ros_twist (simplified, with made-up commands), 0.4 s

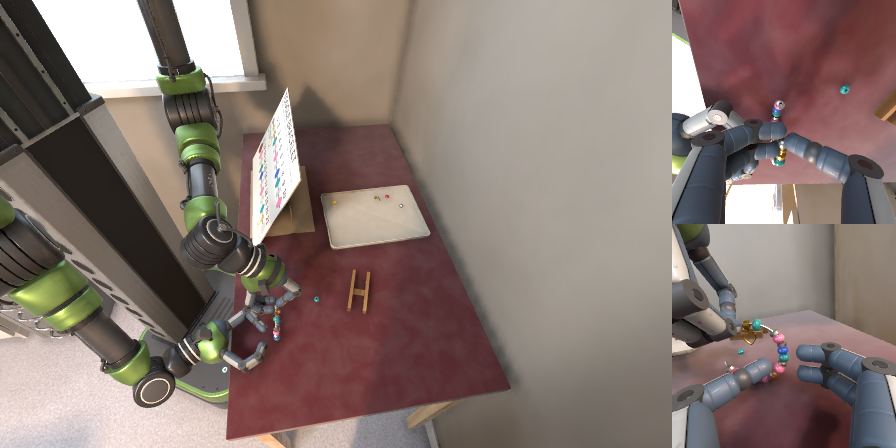R 413 -119 40, 90 43 -1, 42 -90 -8, 23, tips 0 -21 129, 12 20 130, -12 19 130. L 409 -58 72, 16 -9 -98, 86 51 9, 0, tips 0 9 130, 12 -6 130, -12 -10 131. Base. Camera 625 -303 732, -20 61 -77, 94 35 2

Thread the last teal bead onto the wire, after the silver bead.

right_twist: {linear: {x: 0.000, y: 0.000, z: 0.000}, angular: {x: 0.00, y: 0.00, z: 0.00}}
right_gripper: {position: 0.024}
right_thumb: {thumb_x: 0.000, thumb_y: 0.000, thumb_z: 0.000}
right_index: {index_x: 0.000, index_y: 0.000, index_z: 0.000}
right_middle: {middle_x: 0.000, middle_y: 0.000, middle_z: 0.000}
left_twist: {linear: {x: -0.004, y: -0.001, z: -0.001}, angular: {x: 0.01, y: -0.06, z: 0.02}}
left_gripper: {position: 0.000}
left_thumb: {thumb_x: 0.000, thumb_y: 0.000, thumb_z: 0.000}
left_index: {index_x: 0.000, index_y: 0.000, index_z: 0.000}
left_middle: {middle_x: 0.000, middle_y: 0.000, middle_z: 0.000}
cmd_vel: {linear: {x: 0.000, y: 0.000}, angular: {z: 0.000}}
